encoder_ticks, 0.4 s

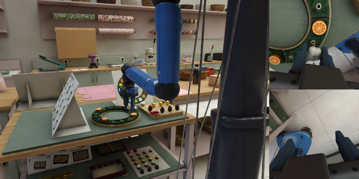R joints 23 29 84 0 -113 -23, 554 -414 211, 0 0 -100, 0 -100 0, 94. L joints 28 -10 115 1 -105 -58, 338 351 107, 1 -1 -100, -51 -86 0, 31. Torso joints 831. Base. Camera -683 404 466, 97 -8 -24, -9 -100 -1
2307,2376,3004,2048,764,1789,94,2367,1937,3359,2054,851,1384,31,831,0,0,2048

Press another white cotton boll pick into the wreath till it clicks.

2307,2375,3005,2048,764,1789,94,2372,1933,3354,2051,860,1379,1,831,0,0,2048
